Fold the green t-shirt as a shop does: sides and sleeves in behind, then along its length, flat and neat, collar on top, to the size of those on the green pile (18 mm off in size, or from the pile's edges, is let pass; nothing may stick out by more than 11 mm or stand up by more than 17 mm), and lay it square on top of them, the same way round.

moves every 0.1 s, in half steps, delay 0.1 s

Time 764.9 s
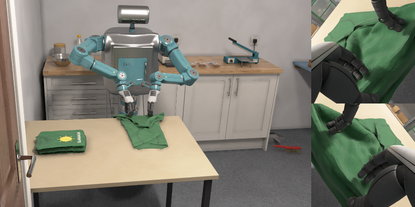C520 R470709758500600500548500412040t515519625i521574626m504575625e393627772 L503709763500600500510500599040t515481624i521426625m504426625e567667828

R500510500 L500510500
L500504500
hold
hold
Rt500504500i500496500m500497500 Lt500497500i500502500m500503500
Rt500506500i500494500m500495500 Lt500495500i500504500m500505500
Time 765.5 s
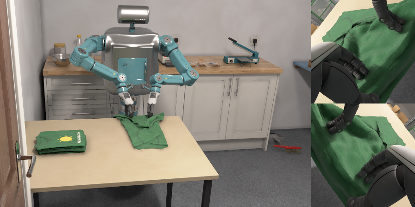C520 R470711758500600500548500412039t515520625i521573626m504574625e394628772 L503711762500600500511500599039t515480624i521426625m504426625e567668828

Rt500506500i500494500 Li500504500
Rt500505500i500494500m500495500 Lt500496500i500504500m500505500
Rt500505500i500494500m500495500 Lt500497500i500504500m500505500
Rt500504500i500494500m500495500 Lt500497500i500504500m500505500
Rt500505500i500494500m500495500 Lt500497500i500504500m500505500
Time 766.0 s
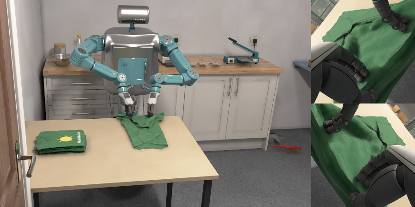C520 R470711758500600500548500412022t515529625i521564626m504566625e394628772 L503711762500600500511500599026t515474624i521433625m504434625e567668828

Rt500504500i500494500m500495500 Lt500497500i500504500m500505500
Rt500505500i500493500m500495500 Lt500497500i500504500m500505500
Rt500505500i500493500m500495500 Lt500497500i500504500m500505500
Rt500505500i500493500m500495500 Lt500496500i500504500m500505500
Rt500505500i500493499m500495500 Li500505500m500505500
